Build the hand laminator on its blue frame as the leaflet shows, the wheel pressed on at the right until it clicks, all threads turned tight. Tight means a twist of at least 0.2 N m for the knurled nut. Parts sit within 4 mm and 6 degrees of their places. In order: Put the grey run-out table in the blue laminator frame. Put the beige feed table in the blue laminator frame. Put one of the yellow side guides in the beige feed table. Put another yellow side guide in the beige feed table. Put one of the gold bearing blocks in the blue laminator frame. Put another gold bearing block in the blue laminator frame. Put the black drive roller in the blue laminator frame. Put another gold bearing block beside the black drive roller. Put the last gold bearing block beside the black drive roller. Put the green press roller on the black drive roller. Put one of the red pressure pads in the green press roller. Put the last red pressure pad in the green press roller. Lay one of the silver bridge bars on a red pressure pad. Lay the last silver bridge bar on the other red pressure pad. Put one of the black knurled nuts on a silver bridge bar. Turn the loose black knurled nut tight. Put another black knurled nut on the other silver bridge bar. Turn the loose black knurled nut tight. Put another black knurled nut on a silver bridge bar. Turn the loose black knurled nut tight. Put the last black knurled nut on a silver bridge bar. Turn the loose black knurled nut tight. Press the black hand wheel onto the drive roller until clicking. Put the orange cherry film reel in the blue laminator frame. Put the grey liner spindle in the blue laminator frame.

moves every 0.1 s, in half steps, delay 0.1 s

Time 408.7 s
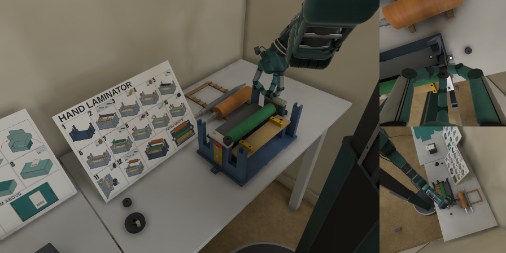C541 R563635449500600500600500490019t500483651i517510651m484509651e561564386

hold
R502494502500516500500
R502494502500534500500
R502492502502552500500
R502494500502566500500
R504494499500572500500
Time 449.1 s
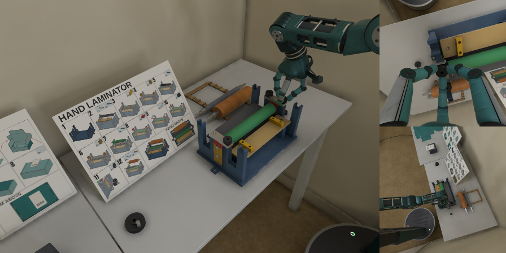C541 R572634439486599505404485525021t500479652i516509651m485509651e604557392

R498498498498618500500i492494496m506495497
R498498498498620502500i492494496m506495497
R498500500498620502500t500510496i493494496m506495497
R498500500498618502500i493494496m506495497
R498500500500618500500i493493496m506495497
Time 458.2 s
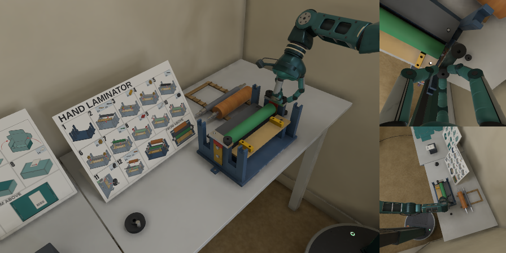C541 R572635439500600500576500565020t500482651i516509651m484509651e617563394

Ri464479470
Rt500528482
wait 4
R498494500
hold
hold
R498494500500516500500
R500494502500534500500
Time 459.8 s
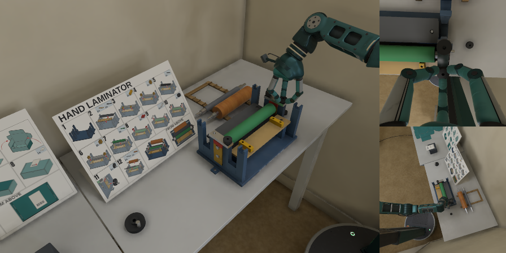C541 R572635439500600499600500510019t500483650i516509651m484509651e622573383

R500494500502570500500
R500494498502570500500
R502496498500572500500
R500496498500572500500
R500494500500568500500
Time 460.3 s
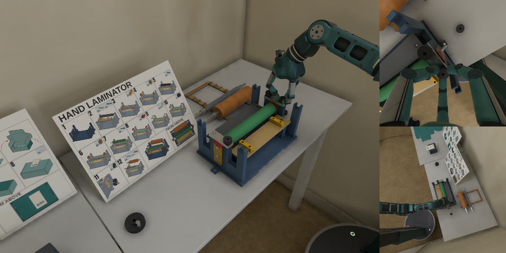C541 R572635439500600499585499447019t500483650i516509651m484509651e623578375

R498494500502544502500
hold
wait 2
Rt500514492i479488487m521488487
Rt500499500i499500500m501500500
Ri501500500m499500500
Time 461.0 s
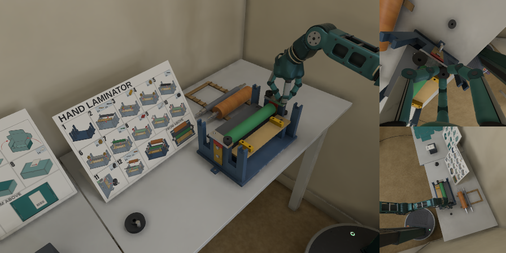C541 R572635439500600500574500433020t500483650i517510651m484509651e623578373

Rt500498500i501500500m499500500
R502500498t500498500i500500499m500500499
Rt500497500i501501499m499500499
Rt500497500i502501499m498501499
Ri503501499m498501499
Ri502501500m498501500
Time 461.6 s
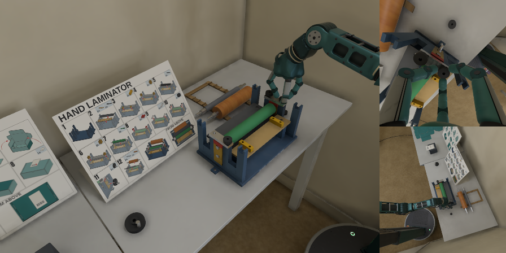C541 R572634439500600500573501432030t500478650i521512651m480512651e623578373

Rt500497501i502501501m497502501
R499488496500496498500t500496501
R496468490501488494500t500496502i501501501
R489462483504470489500t500497501
R484476474509448482500m499501500
R479488469513432478500i501500500
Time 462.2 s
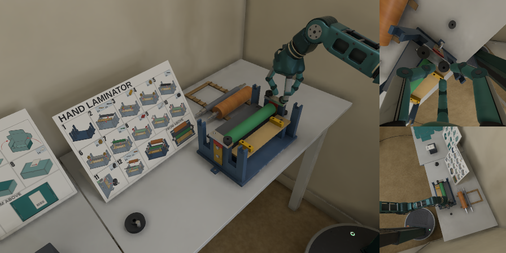C541 R571629437505600503583498444036t500474652i523513652m477513652e621578372

R477496467513428478500
R475496470513428480500
R477496469513428480500
R477496469511428480500
R479494469509428482500
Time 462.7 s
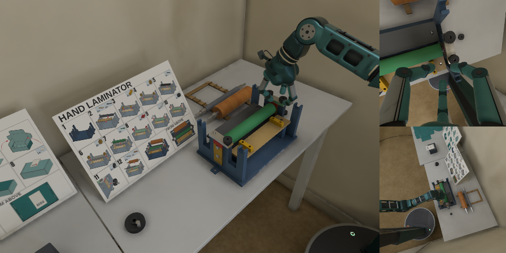C541 R565627429517596524598481507037t500473652i524514652m477514652e618578369

R479492471509428482500
R483492470511428480500
R483492470511428480500
R485494470511428480500
R485494472513428480500
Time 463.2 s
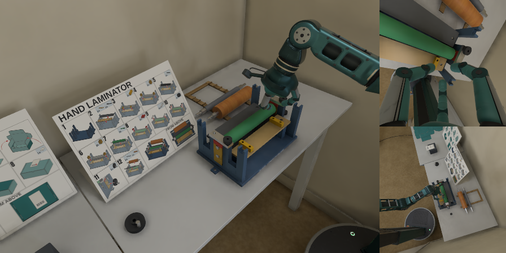C541 R559625421510590543568462563037t500473652i524514652m477514652e615579365

R485492472515430477500
R483492472517430477500
R481494473519430479500
R481494473519430479500
R483494472521430477500
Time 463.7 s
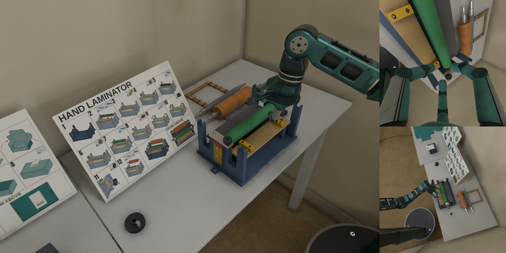C541 R554623414493581558508442581037t500473652i524514652m477514652e615580360

R483492472521432477500
R481492473523432478500
R484492476521440480500
R489494481518452483500
R492496489513468490500
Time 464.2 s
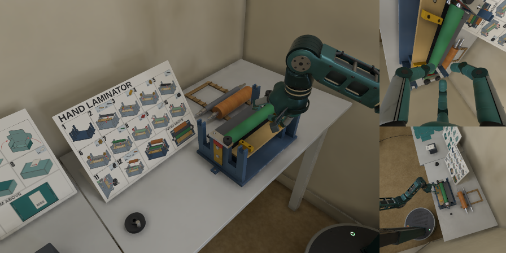C541 R549621407471573563452433556037t500473652i524514652m477514652e616582354

hold
hold
R498500500500500500500
hold
hold
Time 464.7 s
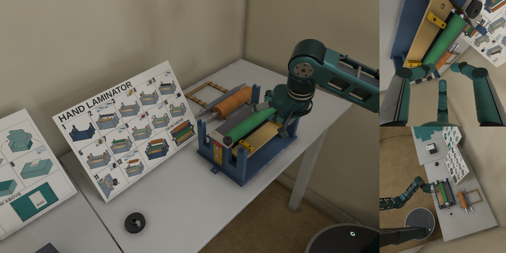C541 R548620406467571562444432548037t500473652i524514652m477514652e617582353

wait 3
R502502502
hold
R500500500
hold
B500500499
B501500495
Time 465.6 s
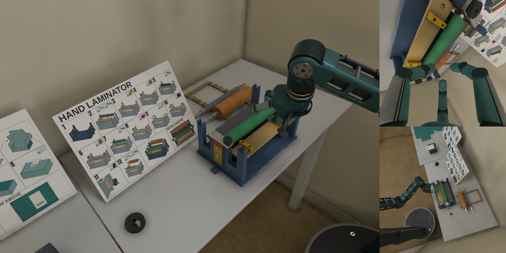C541 R548621406467571562444432548037t500473652i524514652m477514652e617582353

B502500487
B504500477
B505500467
R500502502 B507500459
B508500451
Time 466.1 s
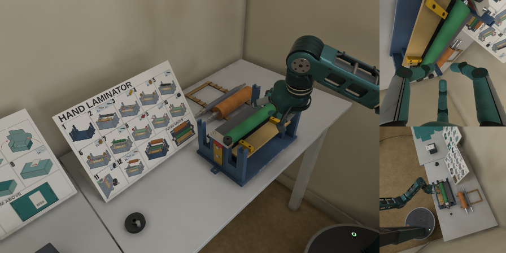C541 R552621415472571565448432552037t500473652i524514652m477514652e615582357

B509500443
B510499436
B512499431
R500500502 B513499427
R500500502 B513499423
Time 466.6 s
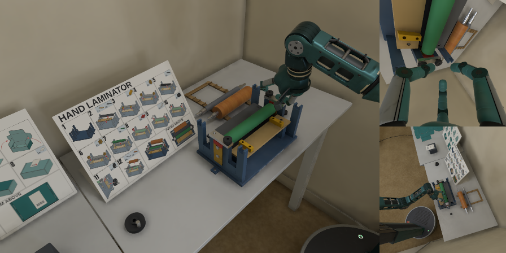C541 R565621438488571569461432563037t500473652i524514652m477514652e614582368

B513499420
B514499418
B514499417
B513499417
B513499420
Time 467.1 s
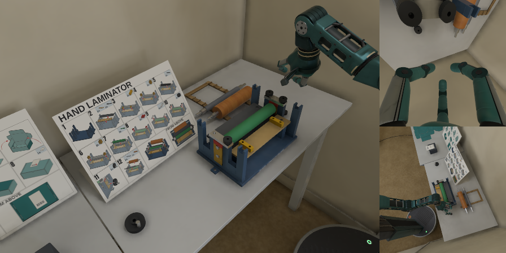C541 R590621462509571570482432571037t500473652i524514652m477514652e615582381

B513499423
B512499427
B511499431
B511499438
B510499445
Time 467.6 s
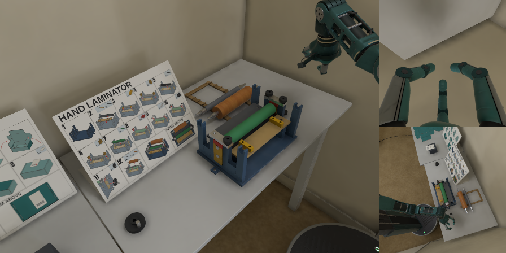C541 R617621477528571565502432574037t500473652i524514652m477514652e619582391

B508499452
R498500498 B506499460
B505500469
R500498498 B504500478
B502500488
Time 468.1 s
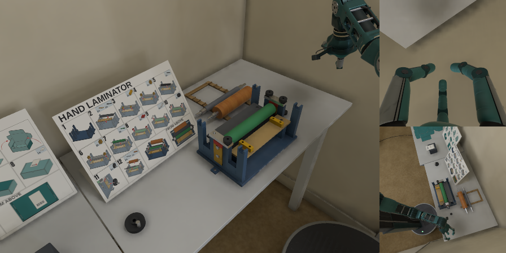C541 R634621482537571560513432572037t500473652i524514652m477514652e623582396

R498500500
R498500500
hold
hold
hold
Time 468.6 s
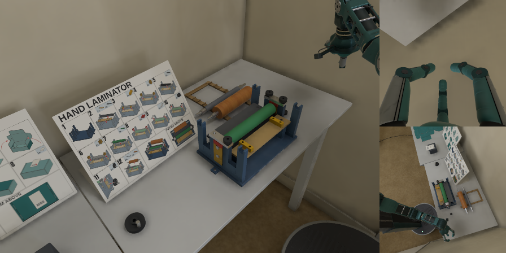C541 R635621482538571559514432572037t500473652i524514652m477514652e623582397

R489510498495482493500
R476518492490462487500
R468526487487444482500
R461530486484436478500
R459534484482432477500
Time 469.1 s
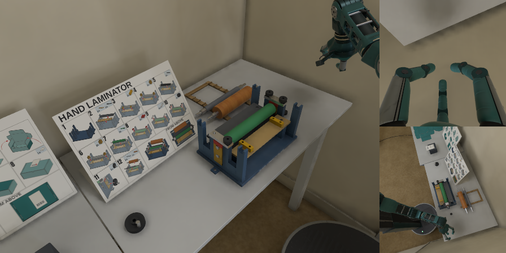C541 R630625481526573564484438577037t500473652i524514652m477514652e622583392

R459532484482432477500
R461534486484430476500
R460532488484430478500
R459532484482432478500
R459532484482432477500
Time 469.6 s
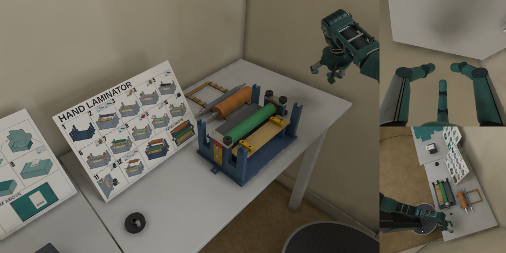C541 R618634477501580560428459556037t500473652i524514652m477514652e620585388

R457530485484430476500
R457530485484430478500
R459532484484432478500
R459532486484432476500
R457530486484430478500
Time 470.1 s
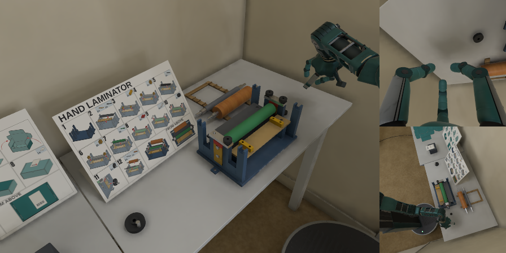C541 R606643472486590542401483503037t500473652i524514652m477514652e619585386

R457530485484430478500
R459530484484430478500
R459530484487430480500
R459530484487432480500
R457532483485430480500
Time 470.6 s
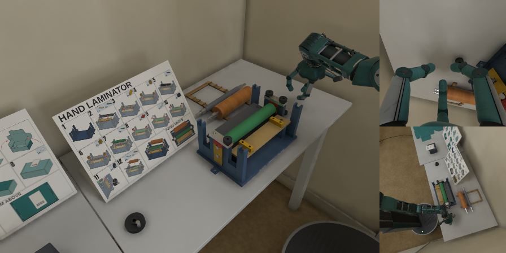C541 R595652468485597518418499442037t500473652i524514652m477514652e615584388

R457532483484430478500
R459532482487434480500
R467534485491446483500
R476534490494462489500
R489522494497480494500
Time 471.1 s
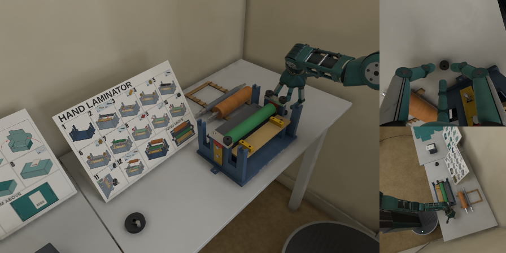C541 R585661463499600501463500407037t500473652i524514652m477514652e610582392

R496508499
hold
hold
R506510501
R509522503498502500500
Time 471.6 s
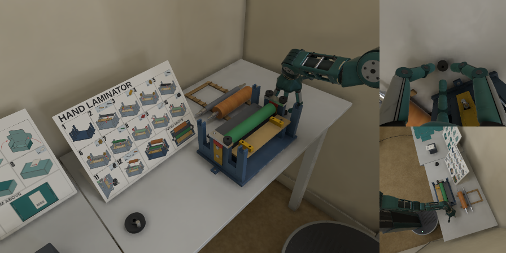C541 R584663463500600500468500405037t500473652i524514652m477514652e610582393

R507526503
R502524502
R500516500
hold
hold
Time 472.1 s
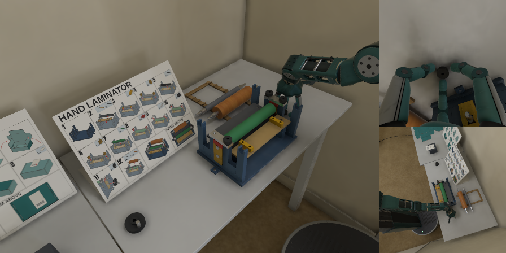C541 R585669463500600499467499405037t500473652i524514652m477514652e609580396

hold
Rt500505500i496497500m504498500
Rt500510500i491495500m509495500
Rt500502499i496498499m504498499
Rt500500501i499499500m501500500
Rt500501499i498499499m501499499
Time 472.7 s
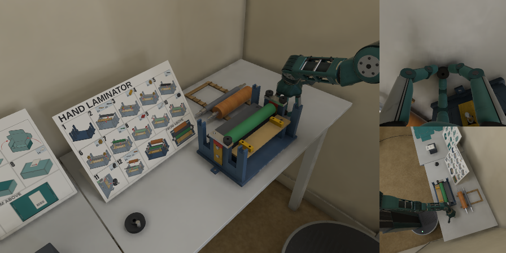C541 R585669463500600499467499405026t500479652i518511652m481511652e609580396

Rt500507499i493496498m506496498
Rt500510496i488493495m511493495
Rt500499500i500500501m499500500
Rt500502499i496498498m503498499
Rt500506497i491495495m508495496
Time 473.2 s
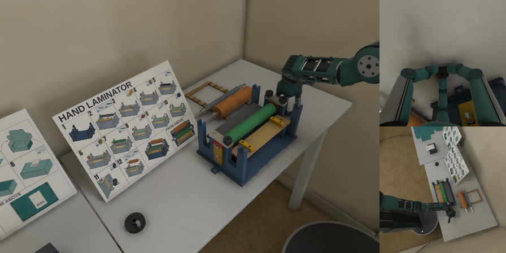C541 R585669463500600499467499405024t500480652i517510652m482510652e609580396

Rt500509496i489494494m511494495
hold
Rt500508497
hold
hold
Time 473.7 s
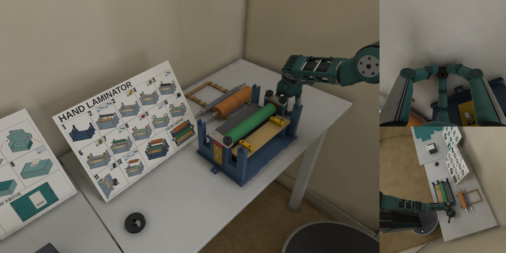C541 R585669463500600499467499405022t500481651i516509651m483510651e609580396

R494470503502496500500
R487440506502492502500
R473416506502484502500
R460402506502476502500
R454396501503472504500
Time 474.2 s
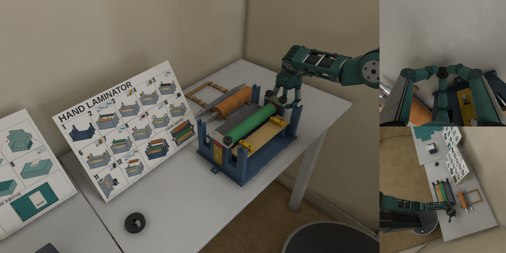C541 R581655464499600501476501403021t500481651i516509651m483510651e610583391

R453402495503472504500
R447408482503468504500
R438414469502466502500
R432436452502462500500
R424458439500460498500
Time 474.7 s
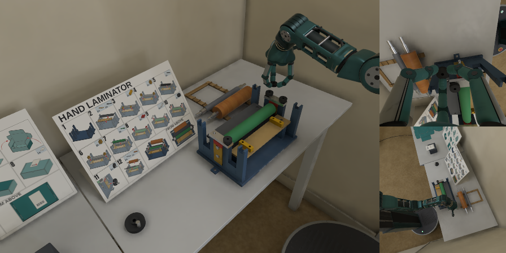C541 R566630460496600504505504400021t500481651i516509651m483510651e609583387

R417478426497458496500
R414488418497458496500
R416498416495458497500
R418502414495456497500
R418504414498456498500
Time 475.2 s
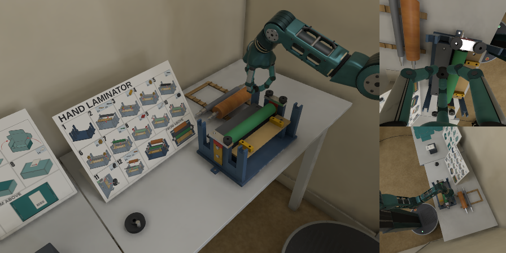C541 R544625439499600501543502410021t500481651i516509651m483510651e602583382

R418506414498458498500
R419506412498458498500
R419506412498458500500
R420506413498458500500
R424506419498460500500
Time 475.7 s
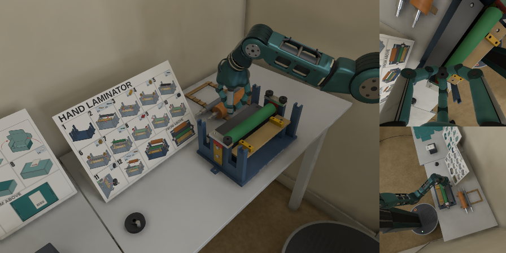C541 R522627415501600500575499434021t500481651i516509651m483510651e593580378

R446516438498470502500
R465526461500480502500
R485520482
hold
hold
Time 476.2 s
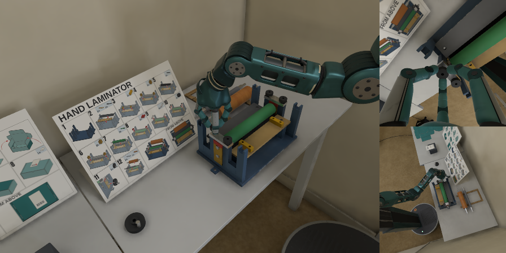C541 R511631403501600500587499451021t500481651i516509651m483510651e589579376

hold
hold
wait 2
R498500502
hold
hold
